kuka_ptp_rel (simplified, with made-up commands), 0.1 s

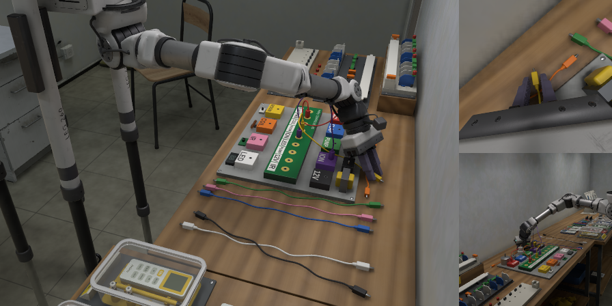R joints 25 97 -116 86 -117 68 103, 889 69 13, 47 -29 -83, -52 -86 0, 22. Torso joints 642. Base. Camera 799 -908 677, -25 80 -55, 95 30 0

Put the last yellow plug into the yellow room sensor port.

PTP_REL {A1 -0.01, A2 0.04, A3 -0.13, A4 0.26, A5 -0.50, A6 0.01, A7 0.52}
GRIP(0.0)
